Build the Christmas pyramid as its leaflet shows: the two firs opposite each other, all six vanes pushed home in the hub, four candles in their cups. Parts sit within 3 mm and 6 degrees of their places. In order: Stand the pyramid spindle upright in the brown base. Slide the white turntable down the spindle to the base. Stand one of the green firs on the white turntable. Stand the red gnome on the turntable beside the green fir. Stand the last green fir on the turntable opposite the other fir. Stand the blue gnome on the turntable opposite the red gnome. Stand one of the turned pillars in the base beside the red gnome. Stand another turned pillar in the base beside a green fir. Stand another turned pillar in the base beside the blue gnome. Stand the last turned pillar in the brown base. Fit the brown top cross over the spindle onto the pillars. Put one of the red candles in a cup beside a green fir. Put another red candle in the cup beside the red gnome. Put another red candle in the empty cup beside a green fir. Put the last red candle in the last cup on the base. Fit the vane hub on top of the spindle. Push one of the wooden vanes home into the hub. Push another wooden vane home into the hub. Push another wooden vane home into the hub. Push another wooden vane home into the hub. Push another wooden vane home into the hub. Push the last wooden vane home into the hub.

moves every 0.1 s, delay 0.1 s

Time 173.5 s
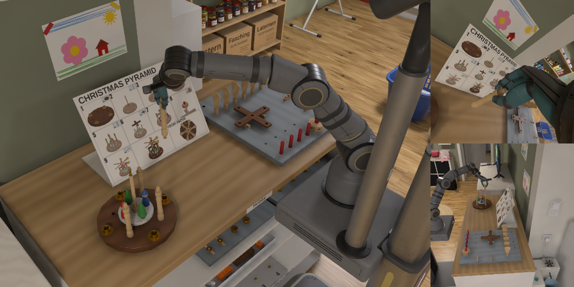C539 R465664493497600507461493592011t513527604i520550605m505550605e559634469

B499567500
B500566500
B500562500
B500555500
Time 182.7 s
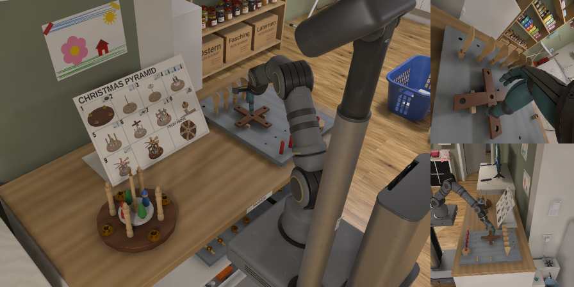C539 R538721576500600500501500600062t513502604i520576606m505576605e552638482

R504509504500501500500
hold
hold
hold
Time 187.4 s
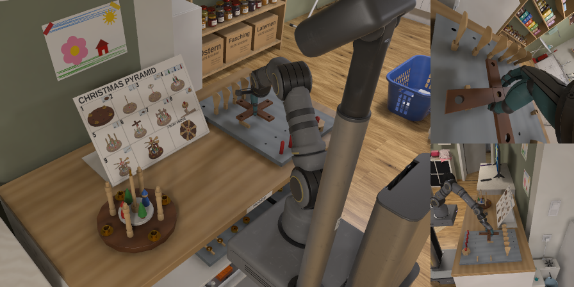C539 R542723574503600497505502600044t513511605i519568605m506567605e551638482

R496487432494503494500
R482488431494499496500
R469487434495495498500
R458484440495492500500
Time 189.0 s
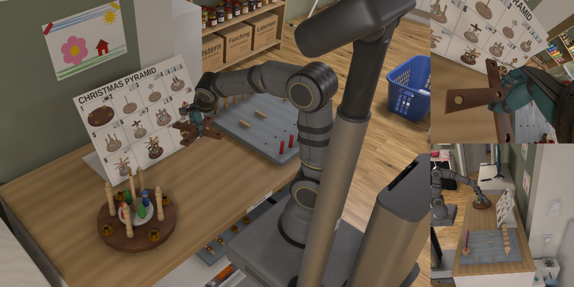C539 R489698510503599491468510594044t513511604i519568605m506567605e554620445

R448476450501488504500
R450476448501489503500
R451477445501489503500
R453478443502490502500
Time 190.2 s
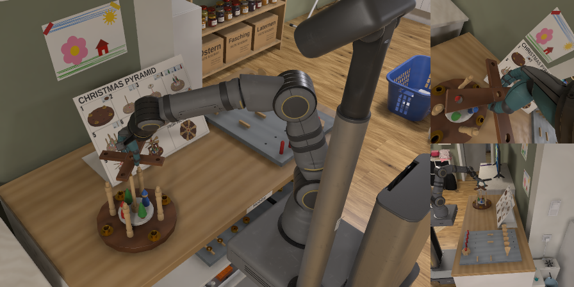C539 R449684461501600499440501580044t513511604i519568605m506567605e544622439

hold
hold
hold
hold
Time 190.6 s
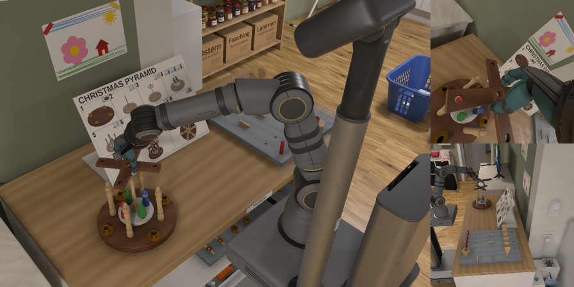C539 R447687458501600500439500579044t513511604i519568605m506567605e542622439

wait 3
R501499502
hold
hold
R501500502
R501502502
R501505502
R501506502
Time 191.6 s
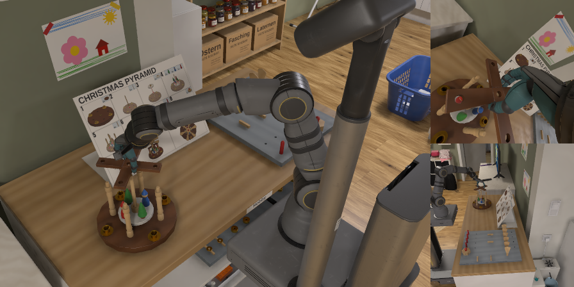C539 R448687458500600500439500579044t513511604i519568605m506567605e542622439

R501507501
R501507501
R501507501
R500507501
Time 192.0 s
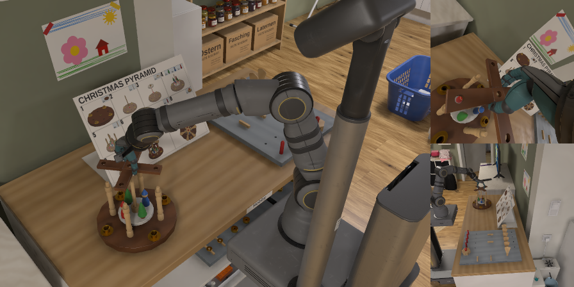C539 R448689458500600500439500579044t513511604i519568605m506567605e542623439

R500507501i502490499m497488497
R500507501
R501507501
R501507501
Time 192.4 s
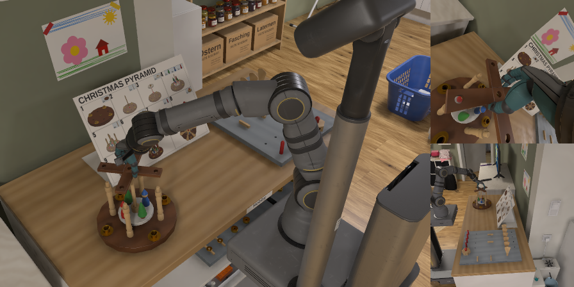C539 R448691458501600500439500579044t513511604i520568605m505567605e541623439

R501507501
R501507501
R500507501
R500507502
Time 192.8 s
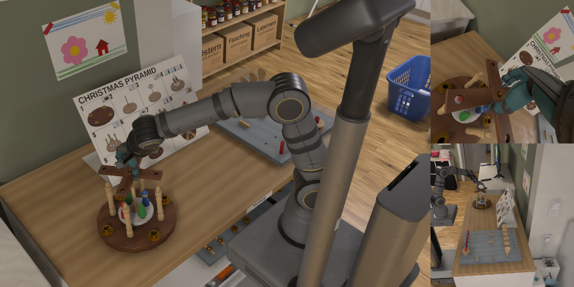C539 R448694458501600500439500579044t513511604i520568605m505567605e541623439

R500507502
R501507501
R501507501
R501507501
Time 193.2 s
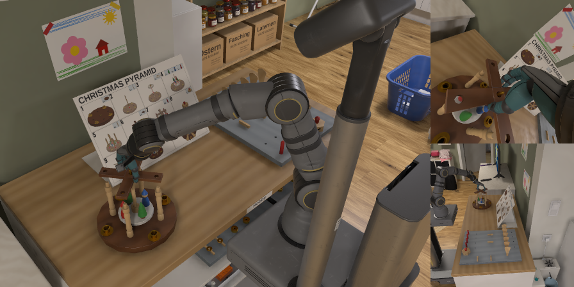C539 R448696459501600500439500579044t513511604i520568605m505567605e540623439

R501507501
R501507501
R500507501
R500507501
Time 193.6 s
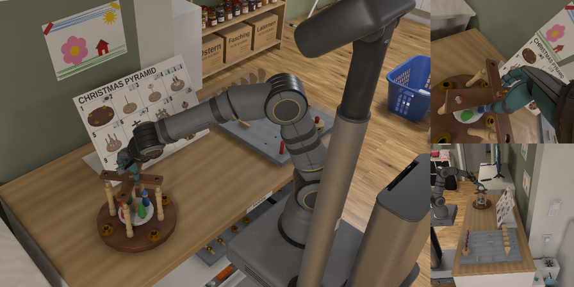C539 R448699459501600500439500579044t513511604i520568605m505567605e539624439

R500507501
R501507501
R501505501
R501503501
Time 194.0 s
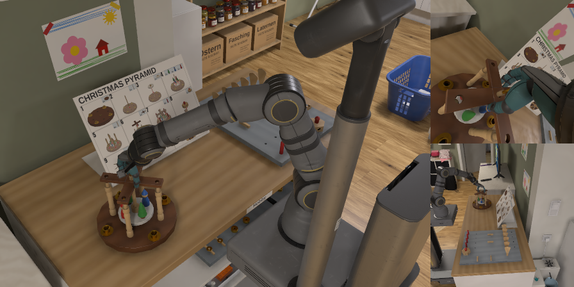C539 R448701459500600500439500579044t513511604i520568605m505567605e538624439

hold
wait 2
R500500501
R500501500500499500500
R500503500
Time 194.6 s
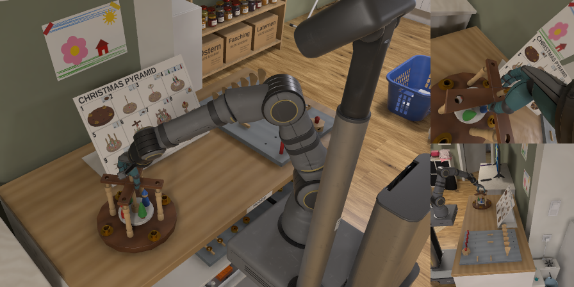C539 R448702459501600500439500579044t513511604i520568605m505567605e538624439

R500504500t501523495
R500505500
R500506501
R500507501
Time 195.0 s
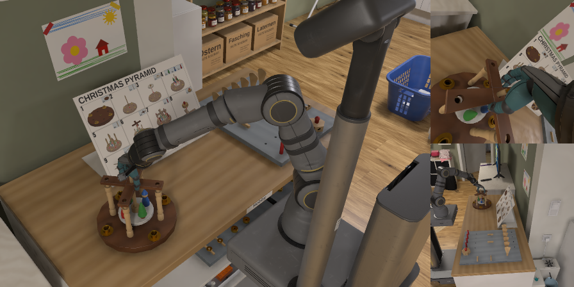C539 R448703458501600500438500579044t513511604i520568605m505567605e538624439

R501507501
R501506501
R501506501
R500505501
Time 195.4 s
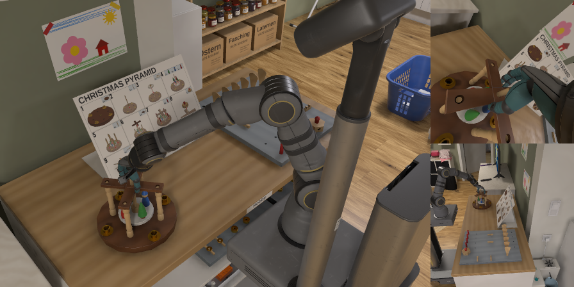C539 R448705458501600500438500578044t513511604i520568605m505567605e537625439

R500504501
hold
hold
hold
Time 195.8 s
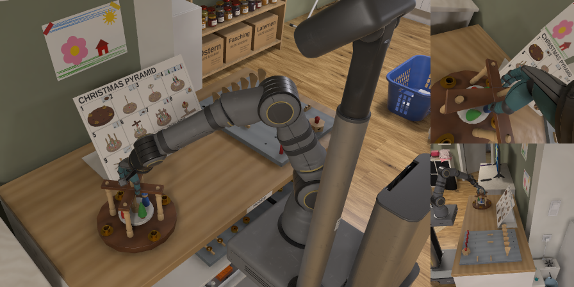C539 R447707458501600500438500578044t513511604i520568605m505567605e536625439

Rt500518497i501492499m499491498
Rt500506500i501497500m500497500
Rt500499500i500501500m500501500
Rt500499500
Rt500499500i500502500m499502500
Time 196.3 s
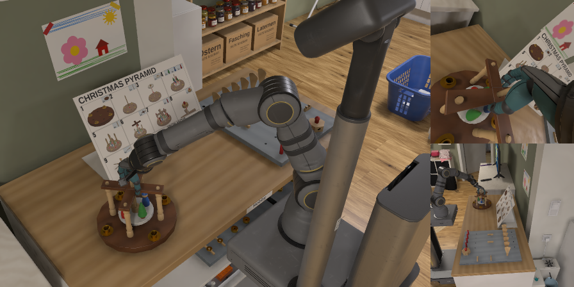C539 R448707458501600500438500578047t512509604i519569605m506568605e536625439

Rt500498500i500503500m499502500
Rt500494500i500506500m499506500
Rt500492500i500509500m500509500
Rt500494500i501506500m500507500
Rt500498500i500502500m501503500
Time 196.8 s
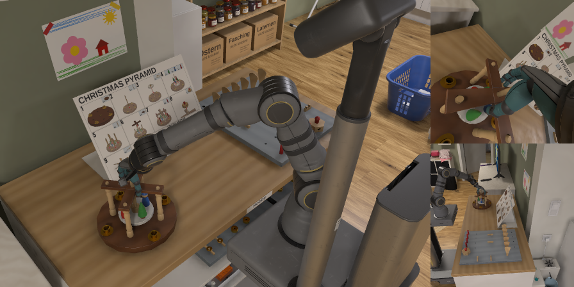C539 R448707458501600500438500578062t512502604i520577605m505576605e536625439

R501498501i500499500
R501489501
R501477501i500499500m500499500
R500461501
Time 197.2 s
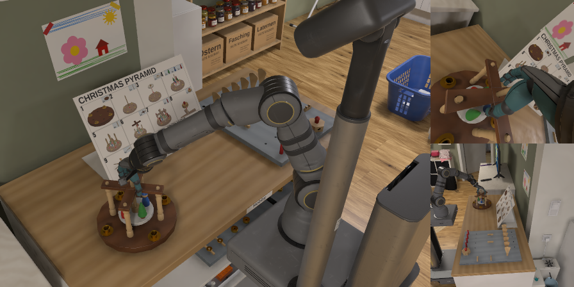C539 R448706458501600500438500578063t512501604i520577605m505577605e537625439

R501451503
R504450513499497499500
R507456526498494498500
R512476543497492497500
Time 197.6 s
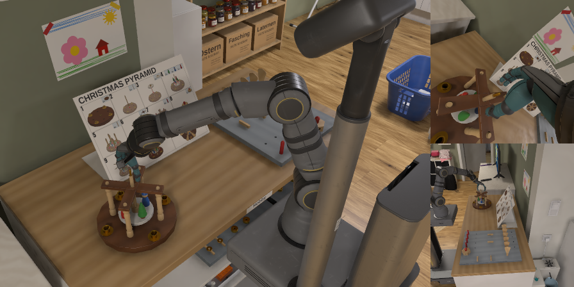C539 R448692460501600500437500578063t512501604i520577605m505577605e541623439

R517498555497490497500
R522515563497491497500
R525525565497491497500t500503500i500497500m500497500
R528529565497493497500t500509500i500491500m500492500
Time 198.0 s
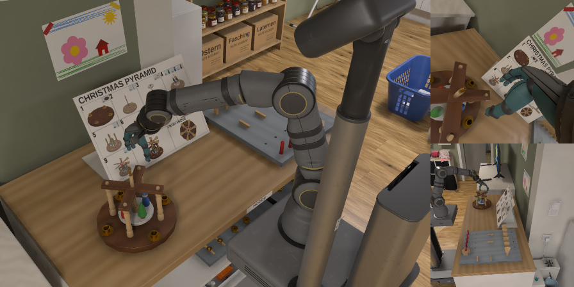C539 R453691476504600497430505571063t512502604i520577605m505577605e545622442

R530531563497493497500t500512500i500487500m500488500
R533531562497494498500t500512500i500488500m500488500
R536531560498495498500t500511500i500488500m500488500
R540529558498496498500t500509500i500495500m500494500
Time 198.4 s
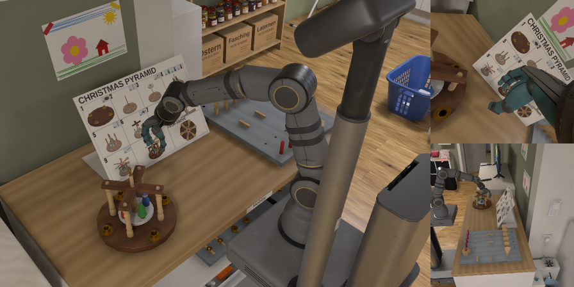C539 R462700495508599494425510565038t512513604i520564605m505564606e545622448

R545528556498496498500t500503500i500495500m500495500
R549526553t500503500
R553523550499498499500m500497500
R557520546499498499500t501508498i500495499m500495498
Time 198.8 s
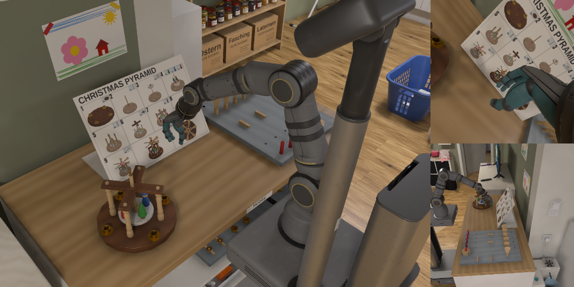C539 R476709512510599492423513562026t512519605i520558605m505558606e546624455

R560517542499498499500t500502500i500499500m500499500
R564515539i500501500m500501500
R566512535499499499500
R568509532500498499500
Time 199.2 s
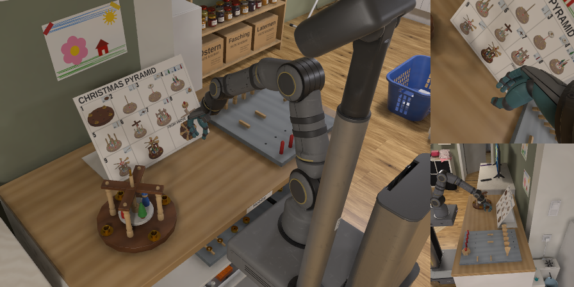C539 R495714525511599491422514561022t513522604i520557605m505557605e551624461

R570506528500498500500t500499500
R572504525500497501500
R573502522501496501500
R574500518501494502500
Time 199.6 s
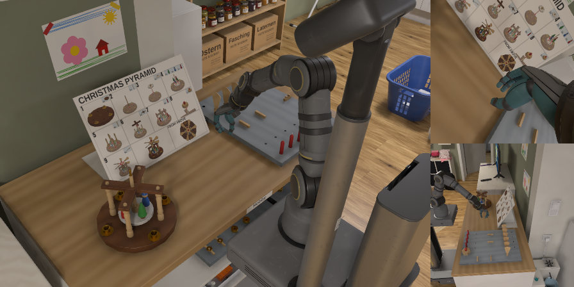C539 R516716533511599491421514559024t512521604i520558605m505558605e559624464

R574497515501493502500
R575496512502491503500
R575495510502489503500e529503503
R576496507502487504500
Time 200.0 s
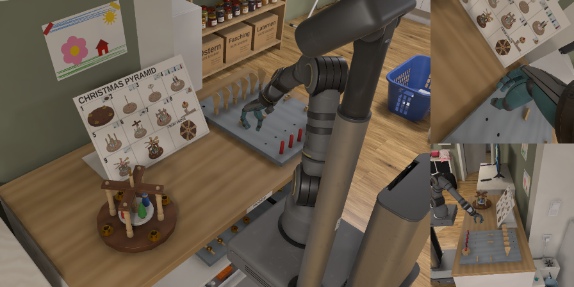C539 R539716538509599493416511553024t512521604i520558605m505558605e566624464

R575497505503486505500
R569502503503485506500
R561507501503484506500
R544513500503485505500
